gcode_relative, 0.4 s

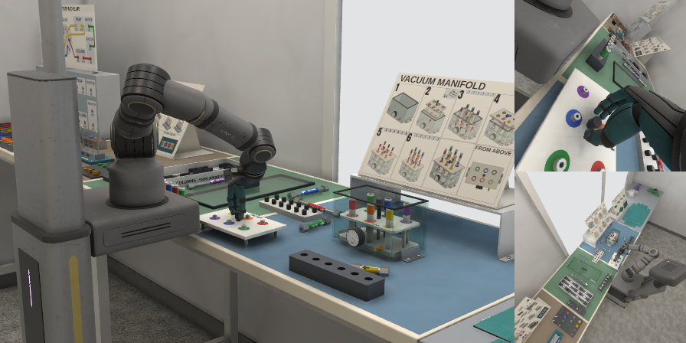R 266 -126 56, 0 0 -100, 26 97 0, 29, tips 13 19 104, 18 60 105, 3 60 105. Base. Camera -721 -1450 553, 60 76 -23, 78 -62 0

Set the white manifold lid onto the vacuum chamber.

G91 G1 X0.0 Y0.0 Z0.0 A0.0 B0.0 C0.0 S19.3
M100 (thumb) 0.2 3.7 -0.2
M100 (index) 0.0 -5.5 0.7
M100 (middle) 0.0 -5.5 0.0
